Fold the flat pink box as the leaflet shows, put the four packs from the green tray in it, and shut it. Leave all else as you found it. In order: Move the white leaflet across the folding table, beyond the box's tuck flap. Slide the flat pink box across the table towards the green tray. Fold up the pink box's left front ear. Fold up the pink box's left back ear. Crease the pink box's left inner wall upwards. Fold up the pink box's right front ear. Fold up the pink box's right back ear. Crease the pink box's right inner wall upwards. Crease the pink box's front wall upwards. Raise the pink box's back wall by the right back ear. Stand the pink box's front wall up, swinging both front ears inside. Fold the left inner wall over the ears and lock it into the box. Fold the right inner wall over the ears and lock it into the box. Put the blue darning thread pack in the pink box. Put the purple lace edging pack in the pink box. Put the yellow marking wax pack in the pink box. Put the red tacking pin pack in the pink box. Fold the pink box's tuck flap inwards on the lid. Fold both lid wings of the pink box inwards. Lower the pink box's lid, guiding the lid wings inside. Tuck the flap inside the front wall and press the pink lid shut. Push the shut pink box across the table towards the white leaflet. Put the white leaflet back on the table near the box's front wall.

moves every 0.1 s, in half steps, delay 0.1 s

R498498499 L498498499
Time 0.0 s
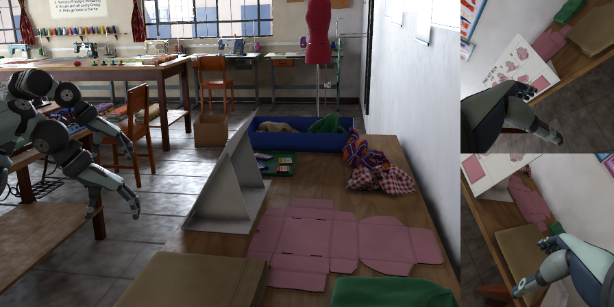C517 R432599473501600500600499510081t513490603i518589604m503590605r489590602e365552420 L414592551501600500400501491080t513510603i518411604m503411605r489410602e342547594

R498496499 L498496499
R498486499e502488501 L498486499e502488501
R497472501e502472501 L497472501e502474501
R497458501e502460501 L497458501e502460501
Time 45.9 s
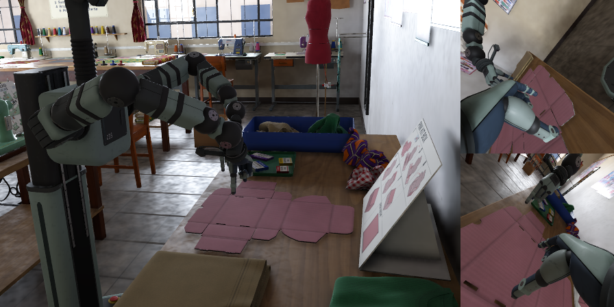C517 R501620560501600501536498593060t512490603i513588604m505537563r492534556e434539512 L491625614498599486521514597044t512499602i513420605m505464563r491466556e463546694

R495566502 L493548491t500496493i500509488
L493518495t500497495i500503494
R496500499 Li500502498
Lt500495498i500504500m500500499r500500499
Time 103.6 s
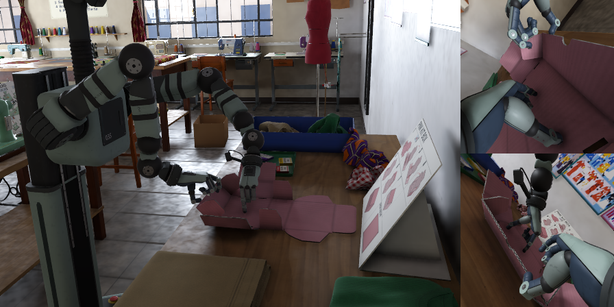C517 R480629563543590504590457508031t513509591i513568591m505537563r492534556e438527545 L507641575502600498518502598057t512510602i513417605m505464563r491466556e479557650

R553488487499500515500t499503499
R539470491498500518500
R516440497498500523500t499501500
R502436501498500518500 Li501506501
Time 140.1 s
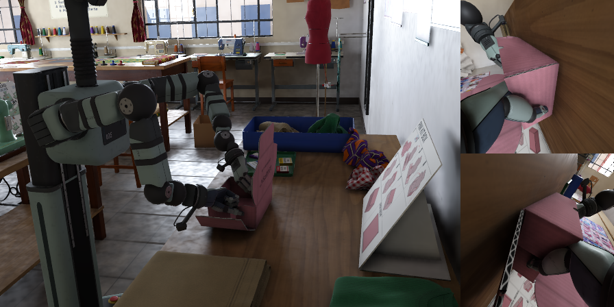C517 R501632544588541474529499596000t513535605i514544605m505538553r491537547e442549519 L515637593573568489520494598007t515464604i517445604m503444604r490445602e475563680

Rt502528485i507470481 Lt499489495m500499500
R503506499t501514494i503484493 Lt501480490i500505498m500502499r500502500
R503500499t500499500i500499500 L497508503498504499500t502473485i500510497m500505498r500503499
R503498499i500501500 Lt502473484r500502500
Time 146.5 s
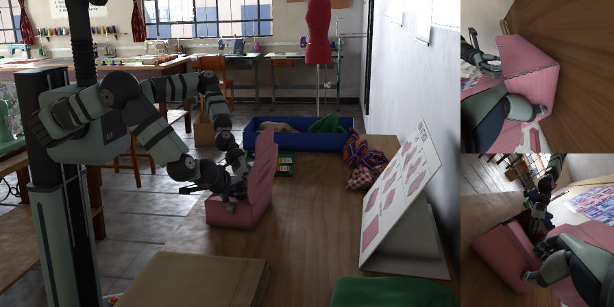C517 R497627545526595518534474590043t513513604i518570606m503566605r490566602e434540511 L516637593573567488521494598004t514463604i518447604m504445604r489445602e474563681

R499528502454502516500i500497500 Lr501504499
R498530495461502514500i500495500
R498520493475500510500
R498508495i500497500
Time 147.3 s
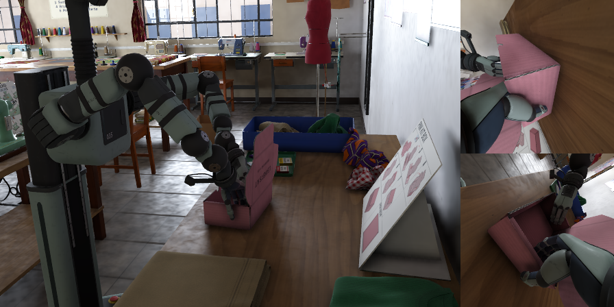C517 R497633544514598486536508593042t513513604i518567605m503566605r490566602e439533530 L516637593573567488522494597004t514462604i517446604m504445604r490444602e474563681

R492506493503504491500i499500500
R488508492507506487500t500504500m500501500r500495500e494506475
R490506492507504487500t500504500m500501500r500495500e495508473
R492506493506502489500t500504500r500498500
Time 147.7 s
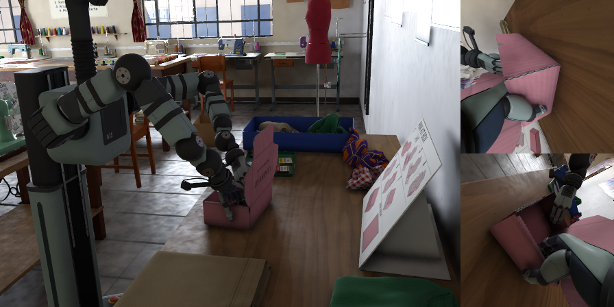C517 R496634543520597489539502592037t513517604i517568605m503566605r490562602e438533527 L515637593573567487522495597004t514462603i517446604m504444604r490444602e474563681

R496504494505502491500t500504500r499500500
R496502494505502493500t500504500
R498500495505500493500t500504500r500499500
R498500495505500493500t500504500
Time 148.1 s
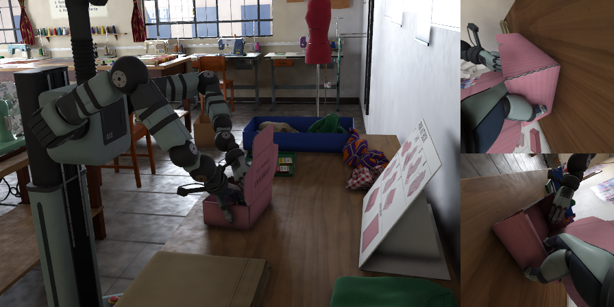C517 R496635543526596492539497592033t513522604i517568606m503567606r489563603e437534524 L515637593573567487522495597004t514462603i517446604m504444604r490444602e474563681

R498502495505500491500t500503500
R497502497505500491500t500503500
R497500497505502493500t500503500r500498499
R498500499492500497500t500503500 Lt503474485i500510497m500507498
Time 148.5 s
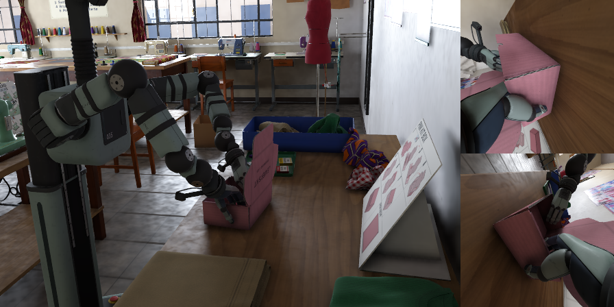C517 R496635542531595496539491592029t513526605i517568606m503567606r489564603e437535521 L515637593573567487522495597004t514462603i517446604m504444604r490444602e474563681

R499502502480500502500t500503500r500499499
R499502504471500504500t499503500
R499502504470500506500t499503500
R499502504470500506500t500501500
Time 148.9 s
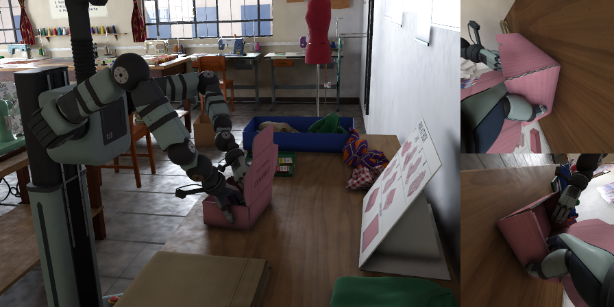C517 R495636542530594482539505592026t513529605i517568605m503567606r489563602e438532527 L515637592573567487522495597004t514462604i518446604m503444604r490444602e474563681

R501502504473500505500t501509496i500493499m500496499r500499500
R499502504482500502500t503520491i500486498m500492498r500497500
R499500502491500501500t504528485i500481496m500490497r500496499
R498500499r500496499
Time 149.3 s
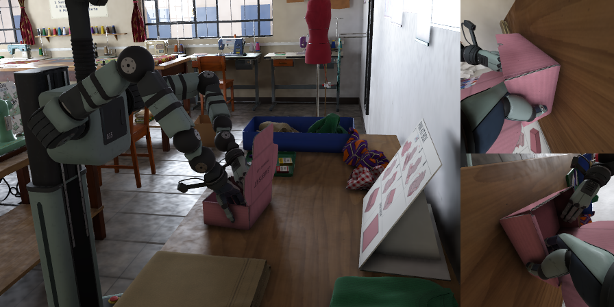C517 R496636542527591468539520590022t513531604i517566605m503565605r489561602e439529538 L515637593573567487522495597004t514462604i518446604m503444604r490444602e474563681

hold
Rt503526486r500497500
R498500506502498494500t503524487m500494499
R497500508502496482500t503522489i500489498r500498500
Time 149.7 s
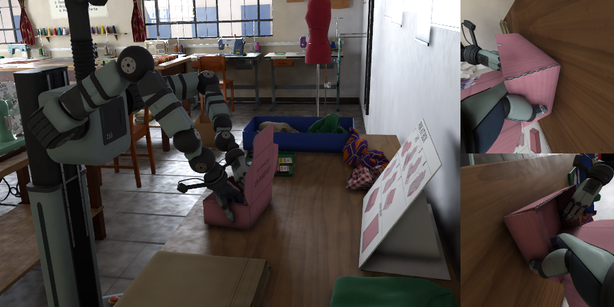C517 R495636541527590466539522590007t513539601i517558604m503558603r489557601e439529538 L515637593573567488522494597004t514463604i518446604m503445604r490444602e474563681

R495500509504494470500i500490498m500496500r500498500 Lt504473484m500505498
R495500509505494463500t503521489i500489497m501495499r500498500
R495502507505494463500t504522488i500489497m501494499r500497500
R495504507502496465500t504523488i500489497
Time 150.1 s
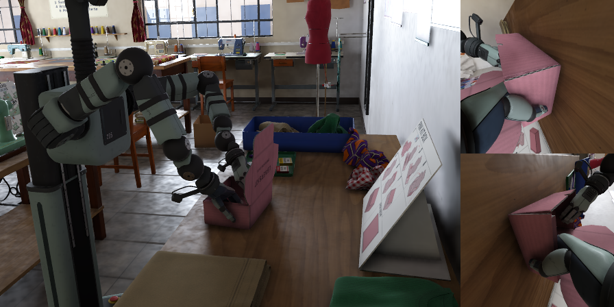C517 R495637541546583469539512591005t512539602i518556604m504556604r489556601e438530535 L516637593573567488522494597004t515463604i518447604m503445604r490444602e474563681

R495508507503498467500t504523487r500497499
R495512507503498469500r501496499
R494516504501498473500t505524486
Rt504526485i499490496
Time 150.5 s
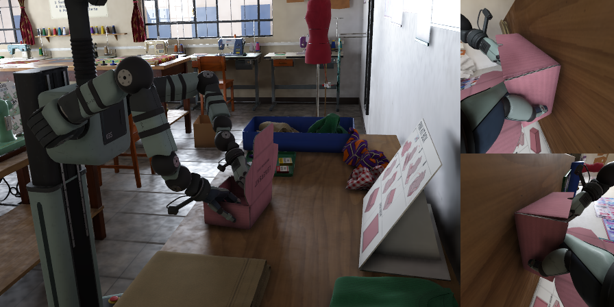C517 R496636542563572471541502591004t513537603i518554604m504555604r490555601e439535528 L515637593573567488522494597004t515463604i518447604m503445604r490445602e474563681

Ri499491497
R495518502497494490500
R495518502
hold
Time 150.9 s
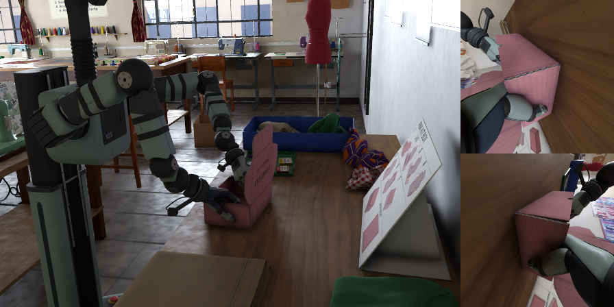C517 R496636542564571470541501591004t514537603i518554604m504555604r490555602e440536527 L515637594573567488522494597004t515463604i518447604m503445604r490445602e474563681

hold
R495522502495494490500
R495526502491494488500
R495526502486494493500
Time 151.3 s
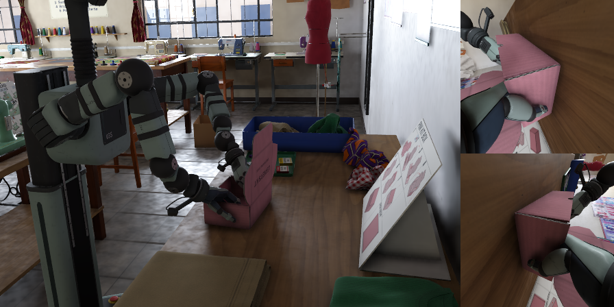C517 R496636542564571470542501591004t513537603i518554604m504555604r490555602e440536527 L515637594573567488522494597004t515463604i518446604m503445604r490445602e474563681

R494526504480492497500
R496528505475492498500
R498528506475494500500
R498528506475494500500
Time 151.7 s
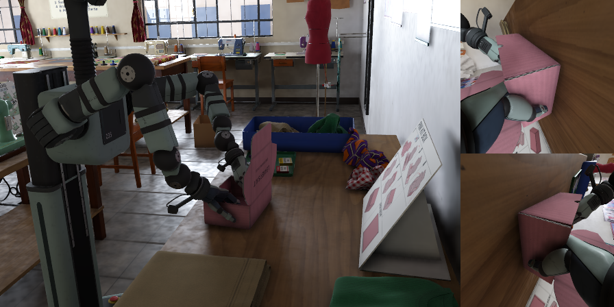C517 R495637542562569462540514590004t512537603i517554604m504555604r490554601e440533533 L515637594573567488522494597004t515463604i518446604m503445604r490445602e474563681

R499528504477494500500
R497528503484496498500r499500500
R497526501
hold
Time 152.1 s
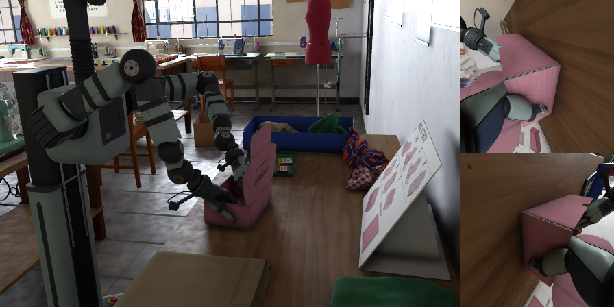C517 R495637542561566455538525589004t512537603i517555604m504554604r490553601e441531540 L515637594573567488522494597004t515463604i518446604m503445604r490445602e474563681

hold
R497512501t502514494i500495499m500499500 L495504496t502485493i500504499m500503499r500502499
R497500501496498499500t499500500i500500501m500500501 L497500497t500501500i500501500m500501500r500501500
R497500503t500499500i500501500m500501500 L497500497i500499500m500499500r500499500
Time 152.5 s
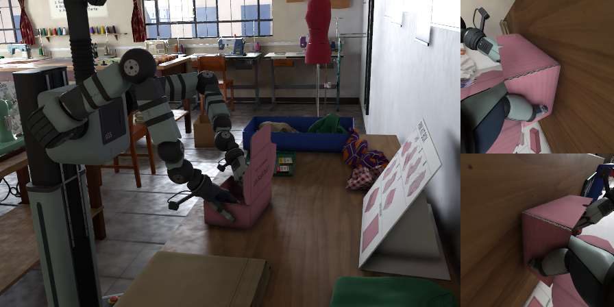C517 R495637542561566456538525589005t513537603i517555604m504554604r489553601e440531540 L515637593573567488522494597005t515464604i518446604m503445604r490445602e474563681

R497500503r500501500
R497500501498500495500t500500499i500501499m500501499r500502500 L494500500t500499499i500498500m500498500r500498500
R497494501501500498500i500501500m500502500r500502500 L496494499499500502500t500500499m500498500r500498500
R501470498516504508500t500496499i500505500m500505500r500505500 L500462494502504520500t500504499i500495500m500495500r500495500
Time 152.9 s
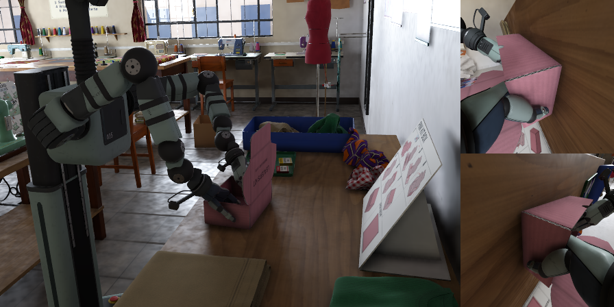C517 R495637542561565455537526589009t513534603i517557604m504555604r489554601e440530541 L515636593573567487522495597010t515467604i518445604m503443604r490443602e474563682

R506440496531506520500t500485501i500510501m500510501r500509501 L507426492505508540500t499513500i500490501m500491501r500492500
R507422492539506527500t500476500i500513501m500512501r500511501 L510410497507508551500t498521499i500486501m500488501r500489500e495432483
R502420488541506527500t500482501i501509501 L509416510508502554500t498520500i500486501m500487501r500488500e495448483
R483430481539512527500t500492500i501504500 L511440536505488551500t499515500i500487500m500488500r499489500e492468497
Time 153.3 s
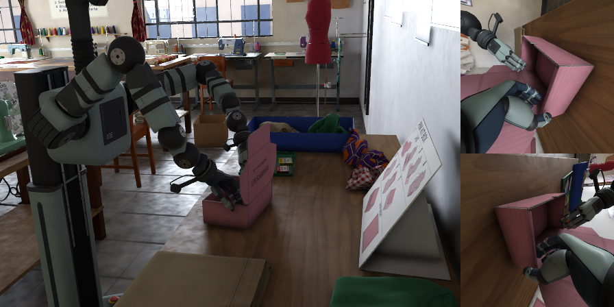C517 R496625542549582470538511592038t513517604i517568605m504567605r489564602e434523535 L516623593551585487527499596037t513482604i518432605m503433605r490433602e473553680

R460442475535518527500i501500500m500500501r500501500 L513466560503476546500t500511500i500488500m500488500r499489500e491488514
R432458465527524525500i500498500m500498500 L514486579504468542500t500510500i500489500m500489500r500490500
R413470458522528523500i500498500 L515492584503464539500t500509500i500491500m500490500r500492500
R404480453517528523500t500500501i500497500m499498500 L514494586503462539500m500495500r500495500
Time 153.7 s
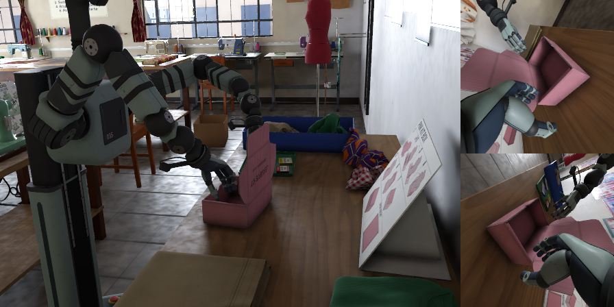C517 R486614536530594485550498587043t513513604i518569605m504567605r489566602e423515525 L519617606522597495509503600068t513497604i518416605m503417605r489419602e471549683

R404482453515528522500i500497500 L514496579504466537500i500499500m500499500r500498500
R405482451515530522500i500497500 L510498550502478524500i500502500m500502500r500501500
R404480453515530522500m500499500 Li500503500r500502500
R402480453516528521500 L497498501m500503500r500502500
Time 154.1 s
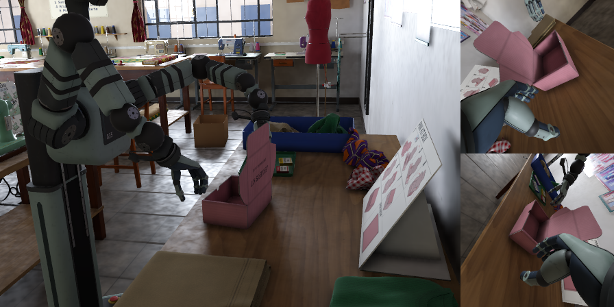C517 R466611527512599492567498574040t512513605i518566605m503566605r489566602e409508519 L521616619501600499489502599074t513502604i518415605m503415605r489417602e469549687

R408482455514526520500 L496498499i500502500m500503500
R442490471510518514500 Li500502500m500503500r500501500
R478496490 Li500503500
hold
